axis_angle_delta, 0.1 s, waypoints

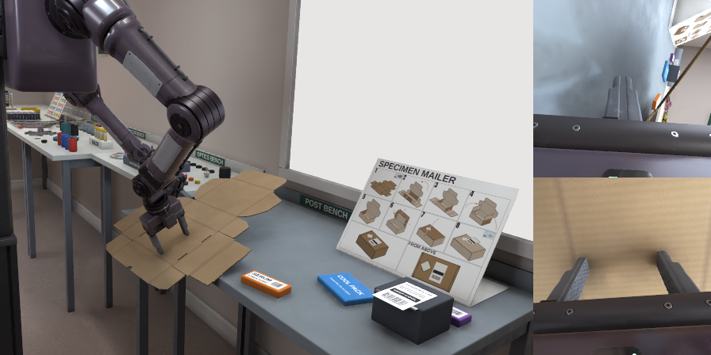R 341 -68 17, 43 16 -89, 90 5 44, 80. L 534 160 43, 34 -83 -43, 9 -43 90, 0. Base. Camera -266 -1240 505, 61 76 -22, 79 -61 6

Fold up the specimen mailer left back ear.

right position: 0.4 0.0 -1.0; rotation: 0.47 0.85 -0.24 1.3; gripper: 8.0
left position: 1.5 -4.4 -1.1; rotation: -0.99 -0.15 -0.02 1.3
base: 0.0 0.1 0.0
